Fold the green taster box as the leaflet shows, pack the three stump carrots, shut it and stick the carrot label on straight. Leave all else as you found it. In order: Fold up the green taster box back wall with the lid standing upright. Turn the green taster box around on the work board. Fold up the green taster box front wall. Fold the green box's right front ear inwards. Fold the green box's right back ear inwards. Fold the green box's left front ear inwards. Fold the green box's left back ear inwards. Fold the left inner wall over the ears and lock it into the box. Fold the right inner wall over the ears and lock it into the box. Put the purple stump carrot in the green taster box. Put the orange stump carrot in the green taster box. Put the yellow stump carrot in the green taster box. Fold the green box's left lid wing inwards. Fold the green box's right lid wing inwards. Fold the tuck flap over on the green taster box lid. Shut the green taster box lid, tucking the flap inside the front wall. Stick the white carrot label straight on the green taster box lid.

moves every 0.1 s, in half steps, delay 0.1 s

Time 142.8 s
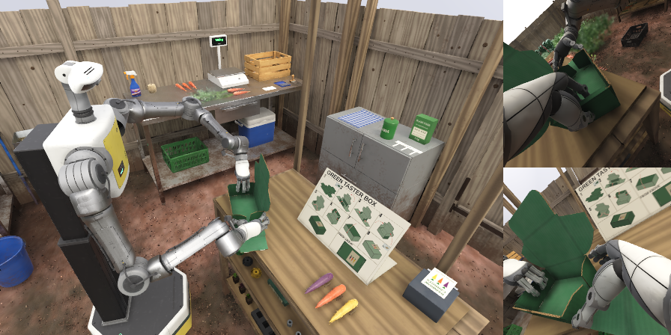C535 R497721471484541590599502516104t508484629i525620631m507620631r488621627e396718398 L486726528500600498481502598003t517459633i532440633m506439634r489439631e417648603

R496474480472492481500t500497500i500499501m500500501r500497501 Lt505464481
R494476489470492481500t499496500i500500501m500498502r500497501 Lt505464480i490520490
R492476491470492481500t498498499i500501500m500500501r500496502 Lt505464481
R492476489468492482500t500497499i500499500m500499500r500499501 Lt505464481
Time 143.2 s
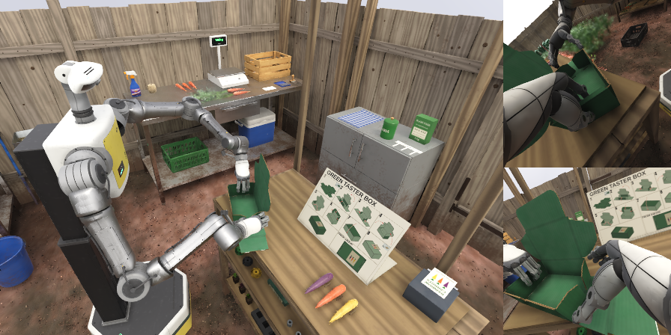C535 R496717466486561578597493523104t508487631i525617632m507618633r488618629e399715391 L486726528500600498481502598003t517458633i526438634m506439634r489439631e417648603

R492478489470490481500t500501501i500497502m500497502r500497502 Lt505465481i498520491
R492478489470490479500t500500502m500496503r500497501e522484486 Lt505465481
R490478492470490479500i500496502r500495501 Lt505465481
R490476492470492481500t501504502i500495502m500495501 Lt505465481i497522490
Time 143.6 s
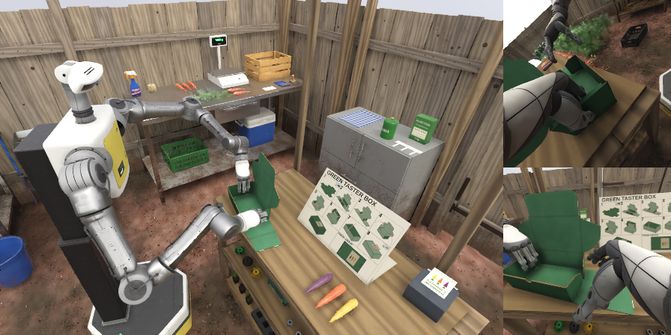C535 R495713463492578562594485531104t508488632i525614634m507614635r489614631e403711386 L486726528500600498481502598003t517457632i525437634m506439634r489441630e417648603

R490478492470492481500t500509502i500494502r500496500 Lt505465481i496522489
R492480489470492481500t500523504i500487503m500492500 Lt505465481i494522489
R490480492470490481500t500501500i500497500m500499500r500497500 Lt505464480i491521489
R490480492468490482500t500498499i500500499m500497500r500497500 Lt505465481i497520491
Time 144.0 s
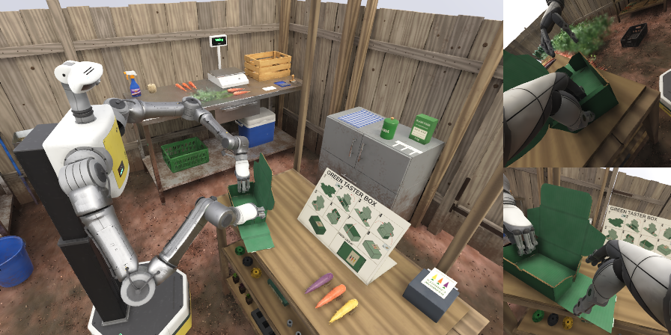C535 R494710460501591542589481540087t510502636i525603637m506608635r489610631e406708382 L486726528500600498481502598003t517457633i522438634m506439634r489441631e417648603

R490480492468492482500t499498499i500504499m500499500r500495500 Lt505465481
R488480492470492481500t500496499i500503499m500499500r500498500 Lt505465481
R486480501472492479500t500501500i500498500m500497500r500496500 Lt504466481i503519492
R475484531481500477500t500501499i500494499m500495500r500494500 Lt504466481r500501500
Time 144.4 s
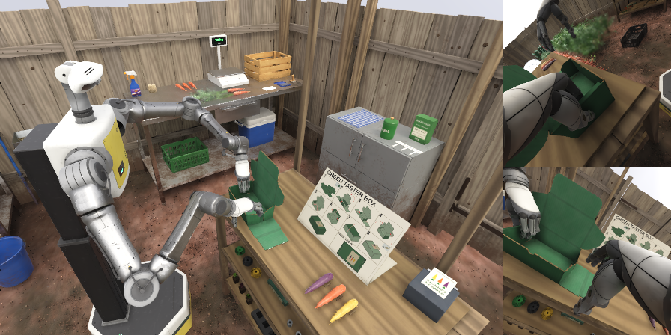C535 R493706458512597521583479551093t510497634i525607636m506607635r489606631e411704379 L486726528500600498481502598002t518457632i518437634m505439634r489443630e417648603

R463488566493508475500t501505500i500491500m500494500r500493500 Lt504466481m501509495
R456490590504512477500t501507500i500490500m500493500r500494500 Lt503467481i500522490
R453492598510514478500t501509500i500490500m500491500r500493500 Lt503467482
R454494600512516477500t502510500i500489500m500490500r500492500 Lt503467481
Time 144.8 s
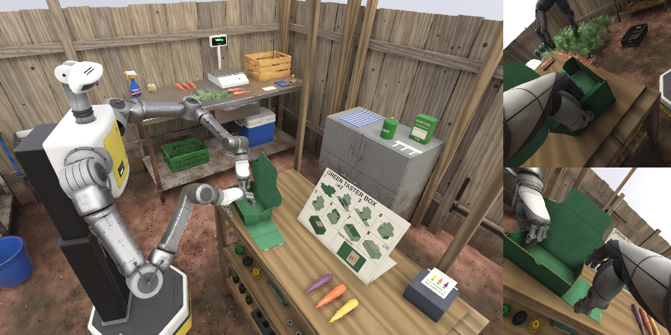C535 R486703472529594516582466547079t511503634i525596636m506599635r489598631e409710389 L486726528500600498481502598002t518456632i519437634m506439634r489442630e417648603

R454496600512516477500t502509500i500490500m500489500r500490500 Lt503467482i504520492
R455502598510512480500t502509500i500490500m500489500r500489500 Lt503467482r500501500
R457508598509510484500t502510500i500495500m500489500r500489500e480516565 Lt502467482i503521491
R461518597506508489500t502510500i500495500m500490500r500490500e517498537 Lt502467482i499522490
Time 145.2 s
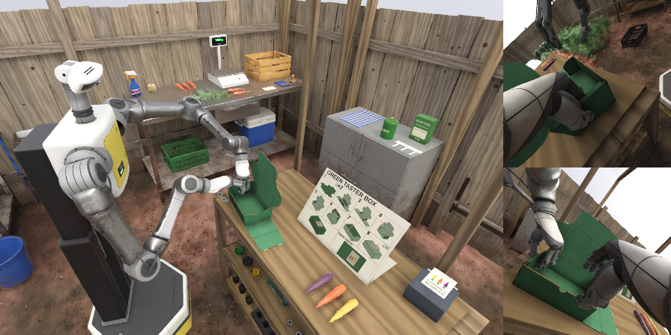C535 R478703493545587520580451535054t513514634i524583636m506586636r489586631e398720411 L486726529500600497481502598003t518456632i523436635m507438634r488441631e417648603

R467526596503504493500t501509500i500494500m500495500r500495500e535490534 Lt502467482
R473534597502502500500t500503500m500496500r500496500e552482539 Lt502467482
R478534592501500504500t501503500e568474538 Lt502467482i503521491r501502499
R488522557t500507499i500495499m500496499e553478525 Lt501467482r501500500
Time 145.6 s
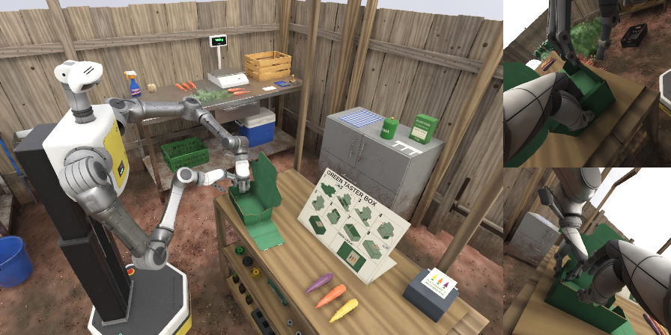C535 R471709514549585519579447531038t514523634i524577636m506578635r489578631e403719420 L486726529500600498481502598002t518456632i518437634m506439633r488441631e417648603

R496508521t500501500i501500500m500499500e524490510 Lt501467482
R498500498500500502500t500501500i500501500e506496501 Lt501467482i499522490r500502499
Rt500498500i500502500 Lt501467482i498521490r500506498
Rt500499500 L498498498500500500500t501467482
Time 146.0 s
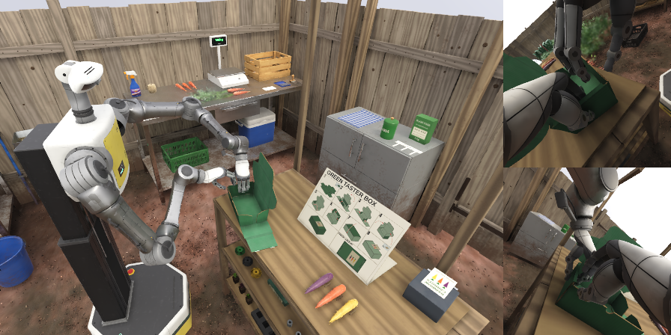C535 R471711519548586519580448531035t514526634i525576635m506576635r489577631e410717423 L486726529500600497481503598003t518457632i523437634m507438634r489439631e417648603

Lt501467482
Lt501467482r500504498
Lt501467482
Lt501467482
Lt501467482r500506498
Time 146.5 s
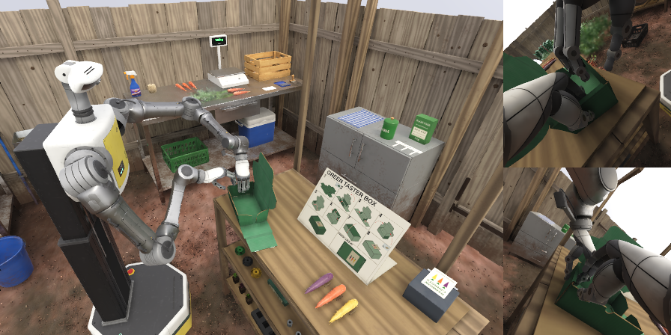C535 R471711519548586519580449531035t514525634i525576635m506576635r489577631e410716423 L486726529500600497481503598003t518457632i524437634m507438634r489440631e417648603

Lt501467482
Lt501467482
Lt501467482
R498504498i500501500r500499500 Lt501467482
R498514500500502500500t500505499i500498499m500498499 Lt501467482
R496522503500504498500t500501500i500500501m500499500 Lt501467482
R495524505500506498500i500499500r500498500 Lt501467482
R496520503t500510498i500495499m500497499r500495500 Lt501467482
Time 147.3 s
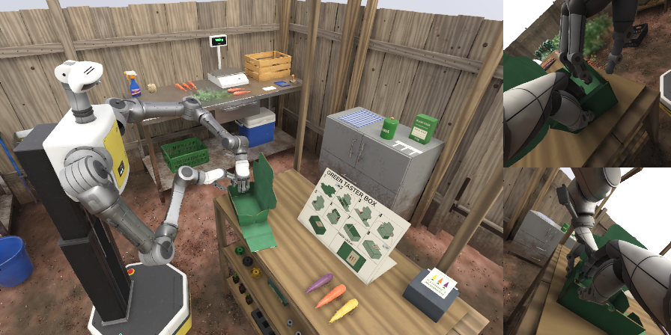C535 R471714520548586518580448530032t515527634i525576635m506575635r489576631e408717423 L486726529500600497481503598003t518457632i524437634m507438634r489440631e417648603

R502512502t500499500i500498500m500499500r500500501 Lt501467482
R506506499t500502500i500497500m500496500r500498500 Lt501467482
R506504499t500500501i500498501m500496501r500496500 Lt501467482
R506504499t501505501i500502500m500493500 Lt501467482
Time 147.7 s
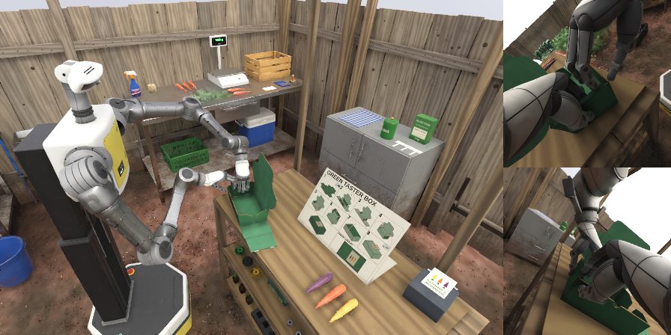C535 R471717520549585517581448528028t515529633i525573635m506573635r489574631e407718424 L486726529500600497481503598003t517457632i524437634m507438634r489440631e417648603

R506506499t501508501r500495500 Lt501467482
R506508499t500499500m500495500r500495500 Lt501467482
Rt500506498i500497499m500499499r500497500 Lt501467482
R504506497t500505498i500495500 Lt501467482
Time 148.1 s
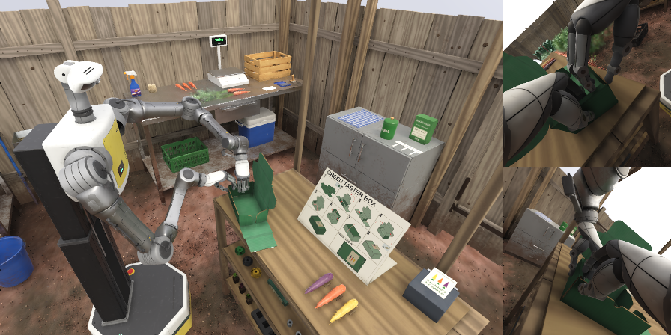C535 R472718521549585518580448528021t516534635i525575635m506566635r489568631e407718424 L486726529500600497481503598003t517457632i524437634m507438634r489440631e417648603

R502512498 L497500496t501467482
R501518496t500505499 L497502496t501467482
R501524496t500504499 L497504496t501467483
R504528497t500503499 L497506496t501467483
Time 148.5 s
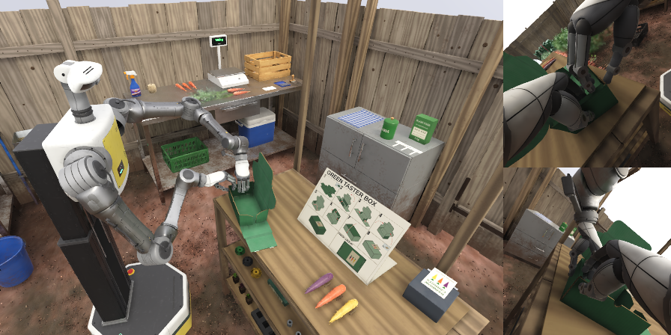C535 R472718521550585518580447528018t516536633i525575635m506566634r489566631e407718424 L486727529501600497481503598003t517457632i524437634m507438634r489440631e417648603

R506534497t500502499 L498508498t501467483
R507538497t500502499e506500497 L500510498t501467482
R507542497t499501500 Lt501467483
R510542498t499500500 Lt501467483
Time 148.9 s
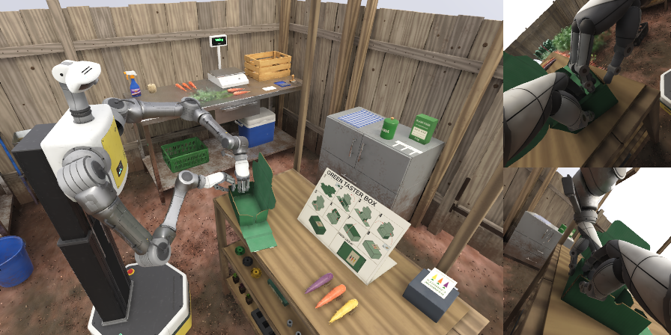C535 R471719520552583520579445527017t517539632i525578636m506566634r489566631e406718422 L486727529501600498481503598003t517457632i524437634m507438634r489440631e417649603

R512542500t499500500 Lt501468483
Rt499500500 Lt501468483
Rt499500500 Lt501467483i497520491
R512540500492502512500t499500500 Lt500481492i498511496m499506498r500503499
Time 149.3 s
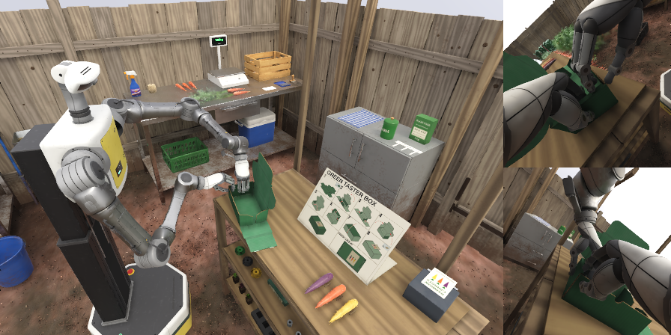C535 R471719520553582520578443527018t517539633i525580635m506566634r489566631e406718421 L486727529501600498481502598003t517457632i524437634m507438634r489440631e417649602

Rt499500500 Lt500498500i500501500m500501500r500501500
Rt499500500 Lt500501500i502500500m500499500r500499500
Rt499500500 Li501499500
Rt499500500
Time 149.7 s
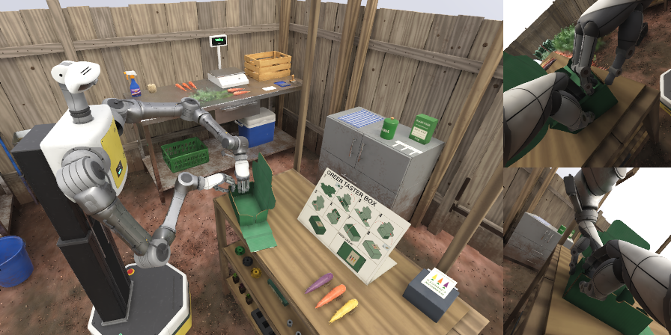C535 R471720520553582520578443527021t517538633i526585636m506566634r489566631e406718422 L486727529501600498481503598006t517459633i524436635m507437634r489439632e417649602

R509532496t499501500
Rt499501500 L500502498
Rt499501500
Li501501499
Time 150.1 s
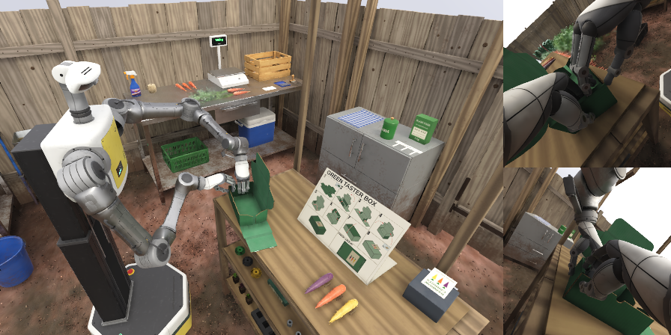C535 R472720520553583520578444527021t517539633i527586636m506566634r489566631e406718422 L486728529500600497481503598008t517460633i524435635m507437634r489438632e417650602

hold
Lt501497499
R507526497t499499500i498485499r500501500 Lt499504501i500497501m500498501r499496500
R504512497t498493501i498489499m500506501r500506501 Lt500499500i499499501m499499501r499499500
R497496496t497486501i498493499m500512501r500512500 Lt500493498i499503499m499501500r499500500
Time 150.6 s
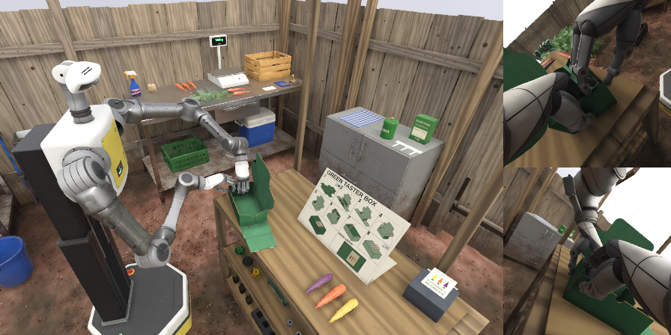C535 R471720520552583520578444527021t517539633i527586636m506566634r489566631e406718422 L486728528500600497481503598008t517460633i525435634m507436634r489438632e417650602

R491474494t497484501i498495499m500513501r500512500 Lt501486496i499507498m500503499r500498500
R490464479496502509500i499496499r500510500e511494502 L498496498t499505502i501500501m500499501
R503468449494502511500m500504500r500505500e516490479 Lt499507502
R519484425495504515500e515490459 Lt498509502
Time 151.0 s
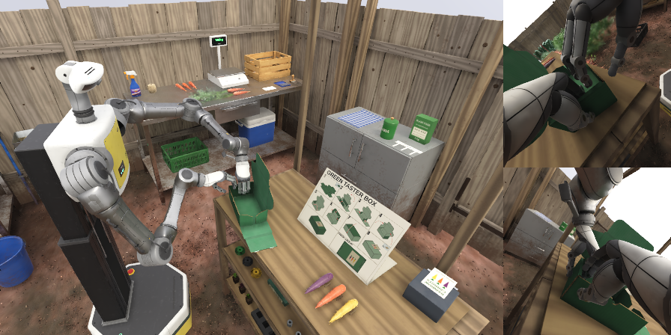C535 R471716519549586517581448528041t514523634i525580635m506579635r489579631e407718423 L486728529500600497481503598007t517458633i524435635m507436635r489435632e417649603

R527494416495504517500e514490453 Lt499504500
R529500417495504515500i500501500e513490449 Lt500501500
R529504417494504511500e507488442 Lt500498500
R527510418497502507500e500488435
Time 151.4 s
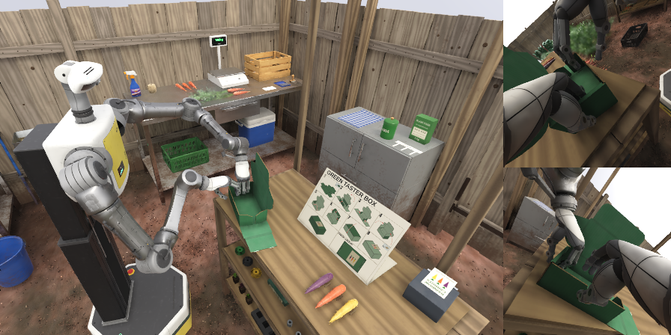C535 R475714502539591513587459528043t514521634i525580635m506581635r489581631e409716413 L486728529500600497481503598015t516466634i525434636m506435636r489434632e417649603

R524516420e493488430 Lt500499500
R518528434e486492437
R509542460e479498461
R498542480e476502480
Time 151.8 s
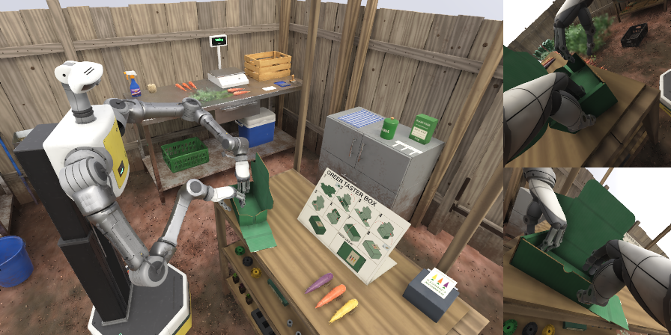C535 R481718486536593512588462528043t514521634i525581635m506581635r489581631e407714398 L486728529500600497481503598013t516464635i525434636m506435636r489434632e417649603

R486524492e480504492
R477508494500502500500e485504497 L496498499
R473500495500504500500 L491496498
R475498495500504500500 L489494498
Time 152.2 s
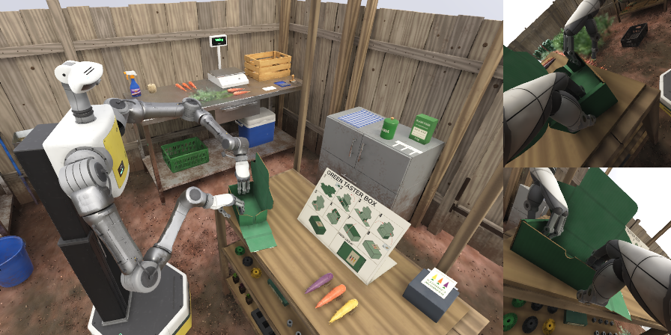C535 R479724484536593512588462527043t514521634i525581635m506581635r489581631e403715395 L486728529500600497481503598013t516464635i525434636m506435636r489434632e417649603

R475498497500506500500 L489496498
R475500497500508500500 L491496498
R475500497500508500500 L489496496
R479500496498506500500 L491494496
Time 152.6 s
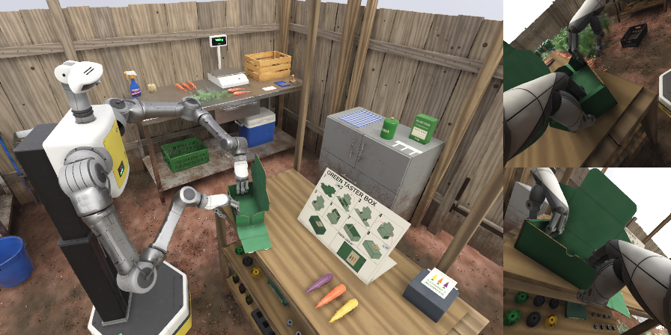C535 R474724483537592510590462523044t514521634i525581635m506581635r489582631e398717396 L484727528500600497481503598014t516464635i525434636m506435636r489434632e416649604

hold
hold
R498498498
R498498498
R500486500t499497500i500503500m500503500r500503500 L498496500t500502500i500498500m500498500r500498500
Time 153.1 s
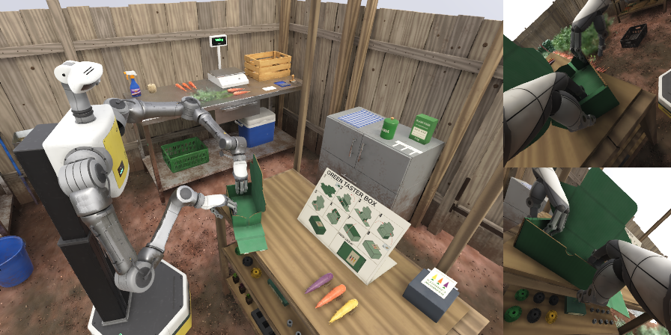C535 R471724482537593508590462521044t514521634i525581635m506581635r489581631e396718397 L484727528500600497481503598014t516464635i525434636m506435636r489434632e416648604

R506458499500502500500t499493500i500506500m500507500r500506500 L496492503t499506500i500495500m500494500r500494500
R515434491498500502500i500506500r500506500e545486510 L496490503t499509500i500491500m500491500r500491500
R520426476495492507500r500504500e564472492 Lt499508500i500492500m500492500r500492500
R521438461490484514500 Lr500495500
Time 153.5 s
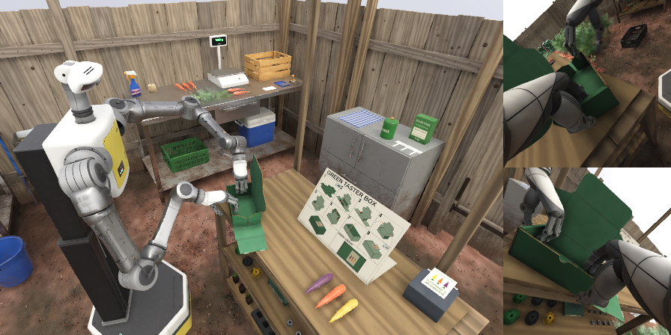C535 R473717482536593508590463521054t513516634i525586635m506586635r489586631e401717399 L483726528500600497481503598023t515469635i525430636m506429636r489429632e415648605

R524460455488478521500
R528478454486474523500
R528484454486472523500
R528486454486472521500
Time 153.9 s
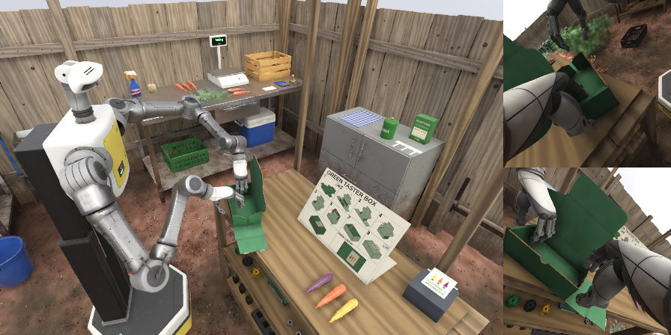C535 R478708473522597505590478537057t513514634i525587635m506588635r489588631e414708391 L483726528500600497481503598033t515474635i525425636m506425636r489424632e415648605

R528486456486472521500
R528486456486472523500
R527486458486474523500
R527488458486474523500
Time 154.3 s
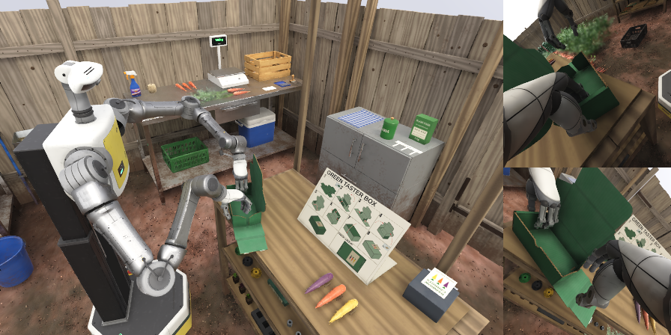C535 R484706463506600497582497557057t513514634i525587635m506588635r489588631e424696380 L483726528500600497481503598033t515474635i525425636m506425636r489424632e415647605

R526488456486472523500
R526490454488470523500
R521496451492470520500
R508510446498470513500
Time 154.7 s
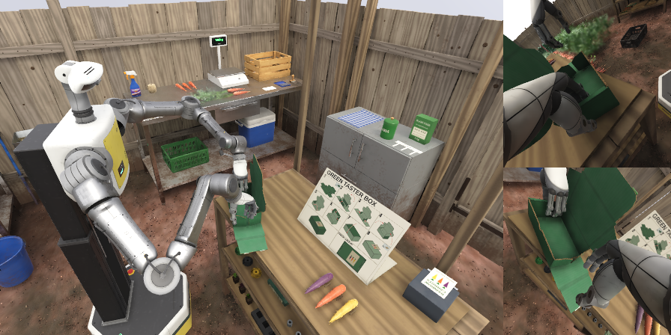C535 R489703453491599486568516572057t513514634i525587635m506588635r489588631e432683374 L483726528500600497481503598033t515474635i525425636m506425636r489424632e415647605

R491530441510470500500
R476546437521472490500
R470552436524474487500
R472554436524474489500
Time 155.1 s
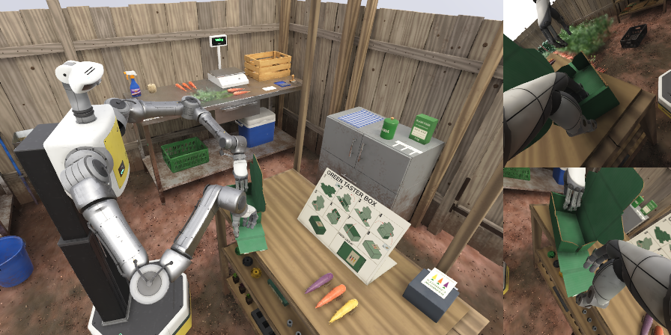C535 R489709441492599490550513586057t513514634i525587635m506588635r489588631e424681364 L483726528500600497481503598033t515474635i525425636m506425636r489424632e415647605

R474556438524472489500
R474554440524472487500
R473554440524474487500
R477542451521478490500
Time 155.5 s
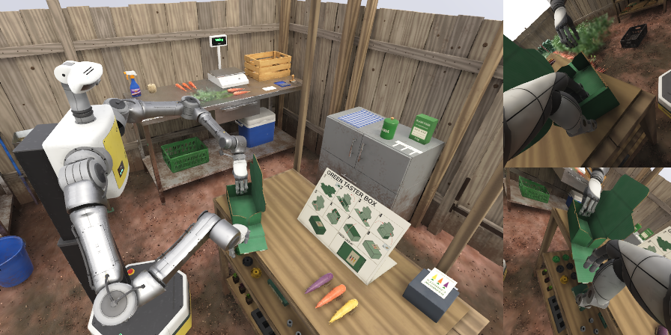C535 R484721429501600508531492595057t513514634i525587635m506588635r489588631e405683352 L483726528500600497481503598033t515474635i525425636m506425636r489424632e415648605

R487522474
hold
hold
R498498502500500500500
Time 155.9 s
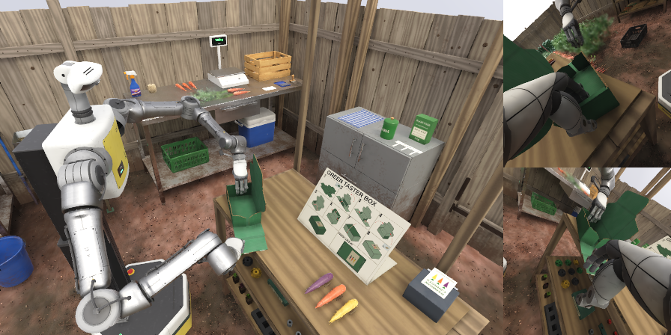C535 R481727422504598517522482596057t513514634i525587635m506588635r489588631e398684350 L483726528500600498481502598033t515474635i525425636m506425636r489424632e415648605

hold
R496498501
hold
hold
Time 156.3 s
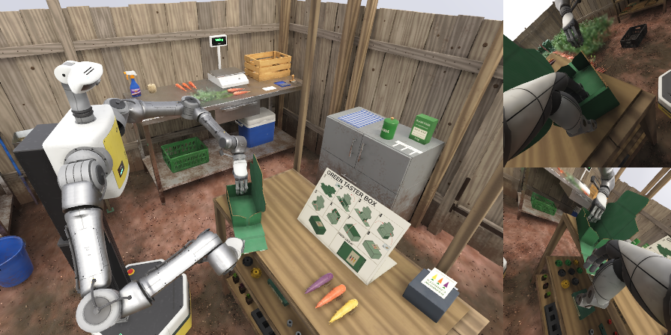C535 R481727422504598518522482596057t513514634i525587635m506588635r489588631e398684350 L483726528500600497481502598033t515474635i525425636m506425636r489424632e415648605

R497498505 L499498504
R495498505
hold
hold
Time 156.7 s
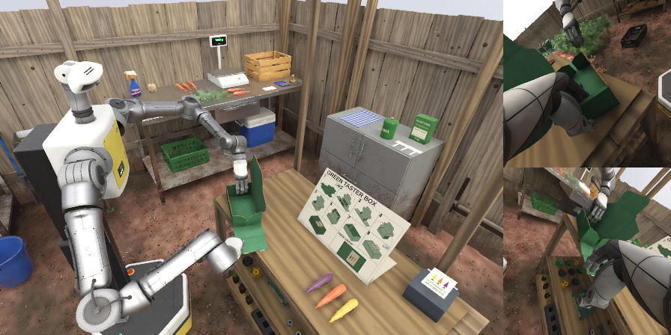C535 R481727423504598517521482596057t513514634i525587635m506588635r489588631e398684350 L484726528500600497481502598033t515474635i525425636m506425636r489424632e415647605

hold
R496514503511504496500 L496470501e503478504
R494528503523508494500 L496438501e503460507
R490536502529510491500 L496410501e500448512
R490536502529510491500 L496408499500498500500t500499500i500501500m500501500r500501500
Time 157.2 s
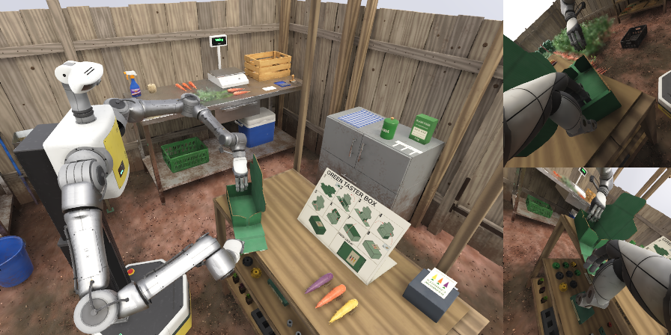C535 R481730424507597525524474594057t513514634i525587635m506588635r489588631e394687351 L484720528500600497481503598033t515474635i525425636m506425636r489424632e415643606

R492538501527510491500 L499440494498486500500
R494538503527510491500 L502480487498472498500t500497500i500503500m500503500r500502500
R494538503529510491500 L503502481495466497500t501495499i499503499m500502499r500502500
R493536503529510491500 L500504480495464497500t501489498i499506499m500503499r500504500
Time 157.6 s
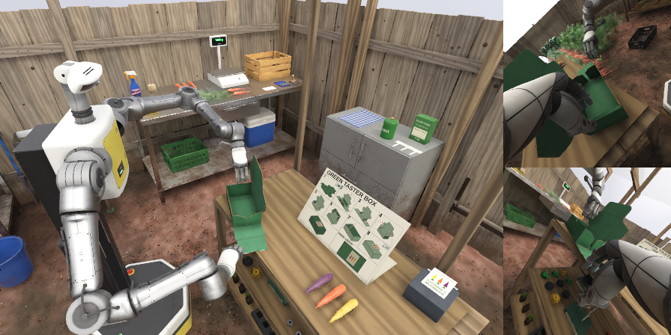C535 R480738424516589544528454584057t513514634i525587635m506588635r489588631e384697356 L484707527501600497471503596031t515473635i525426636m506426636r489425632e414635609

R491538504529510491500 L498502480495464497500t500498500i500502500m500501500
R493534503527510491500 L498502478495466497500t500492498i500505499m500503499r500504500
R494522503517508495500 L498504478495466497500t499503501i501500500m500501500r500502500
L498504480495466497500t500500501i500503500m500504500r500503500
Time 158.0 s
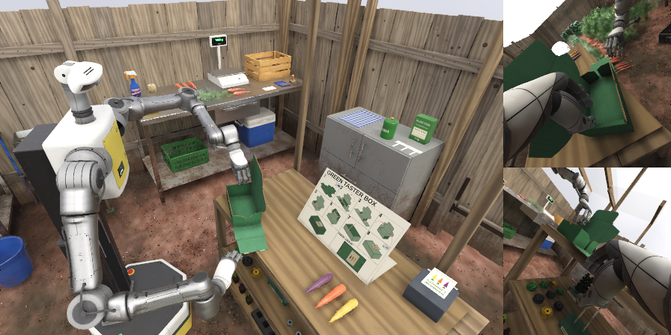C535 R479745426525576560530435570057t513514634i525587635m506588635r489588631e377707366 L484708522504600495448506585021t516466634i525430635m506428635r489429632e412638610

L498504480495464497500t500497500i500502500m500501500
L500502478495464495500t501483495i499509498m500505499r500503500
L501506475497464494500t500499500i500501500m500501500
L501514471497468496500t499500500i499500500e503562471
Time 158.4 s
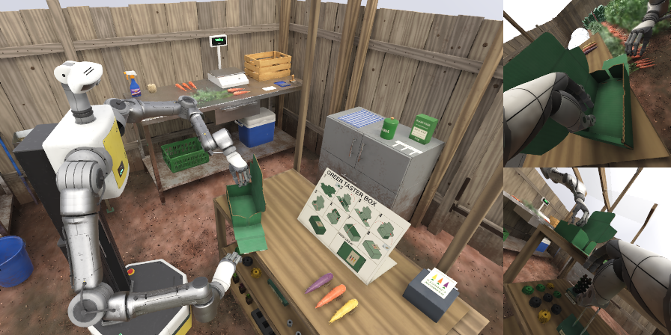C535 R479746426527574561530433568057t513514634i525587635m506588635r489588631e376708367 L485709518507600493428510568012t517461633i525435635m506432635r489432632e410651609

L504540457498478498500t500492497i499505498m500503499e512564457
L509564448498490498500t499504501i500499501m500502500e515568448
L506572464t500496499i500502500
L500566488t500490497i500505499m500503499
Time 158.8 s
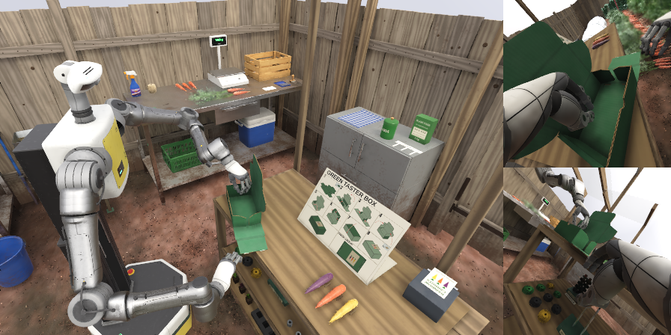C535 R479746426527574561530433568057t513514634i525587635m506588635r489588631e376708367 L486717509510599493417512555002t518455631i524439633m506435634r489434632e412665601

L496560501t499504501i501499500m500499500
L496552503t498509503i501496502m500499501
L498540502t498512503
R501498504 L498528500i500498501m500500501
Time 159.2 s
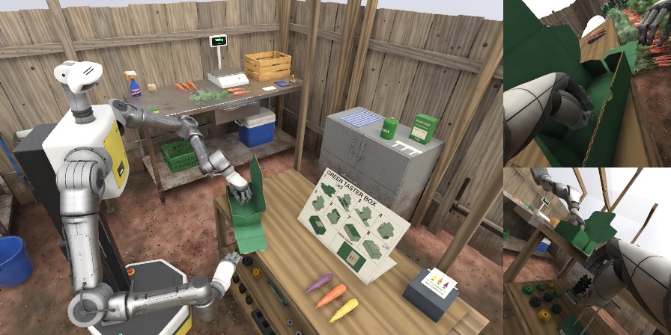C535 R479746426527574561530433568057t513514634i525587635m506588635r489588631e376708367 L487730507510599493418512555007t517459633i525437635m506435634r489434632e410673597

R511498514 L498522500
R522500529 L496530501
R529500535498498500500 L498532500
R531492535 L500530500500498500500t499503502
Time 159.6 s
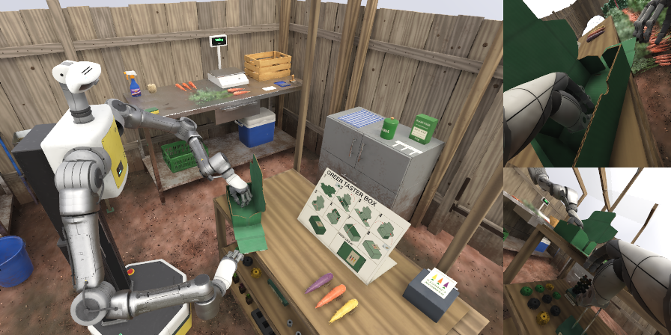C535 R481746429527574561530433568057t513514634i525587635m507587635r489588631e379708369 L487732507511599493418513555011t517462633i525435636m506435635r489434632e409675596

R529468527498492502500 Lt499505503
R524442520496484503500m499507501r501505500 Lt499506503
R526432520494474501500m499509501r502508501
R533434522494464501500m499509501r502510501 L491532496498500500500t499505502
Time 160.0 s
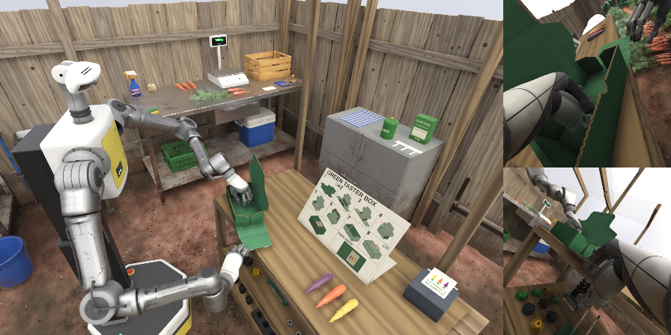C535 R486740432524574562527433569055t513514634i525587635m507583635r488581631e386707368 L487732508511599494417512555011t516462634i525435636m506435635r489434632e410675596

R537438524494460503500m498508501r502508501 Lt499507502
R539440523494460503500r501506500 Lt498509503
R538442531494462501500 Lt498512503
R538442538492464501500m497504500 Lt497514504
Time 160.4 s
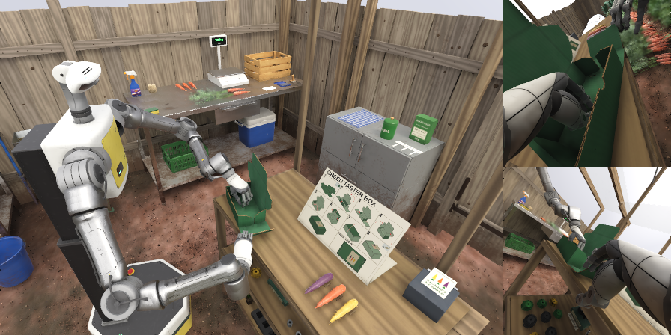C535 R492727437507576565507435576058t513514634i525587635m508589636r490590632e406699368 L487732508511599494418512555006t517457633i525435636m506435635r489434632e409675596

R531444545493466503500m497502500r499501500 Lt497517504
R524446552494472503500r499500500 Lt496520504
R513450561498480500500m497503501r499499500 Lt496523505
R502454567498488500500r499498500 Lt495525505
